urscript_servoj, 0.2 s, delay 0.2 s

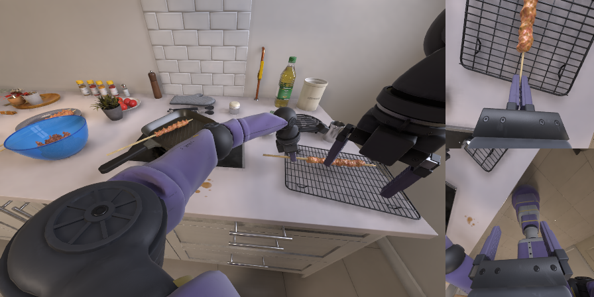R joints 119 3 -89 73 -67 100 -109, 352 49 241, 0 0 -100, 0 -100 0, 68. L joints 76 35 -67 54 79 -67 -35, 530 201 50, 36 -25 -90, -73 -67 -11, 2. Torso joints 398. Camera 94 67 422, 48 58 -65, 77 -64 0
servoj([2.0742, 0.0582, -1.5511, 1.2675, -1.1675, 1.7380, -1.8948]) # right
rq_move(0) # right
servoj([1.3239, 0.6044, -1.1628, 0.9351, 1.3809, -1.1631, -0.6058]) # left
rq_move(248) # left
set_torso([0.398])

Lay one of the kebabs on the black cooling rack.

servoj([1.3080, 0.5394, -1.1569, 0.8127, 1.3837, -1.1215, -0.6745]) # left
rq_move(244) # left
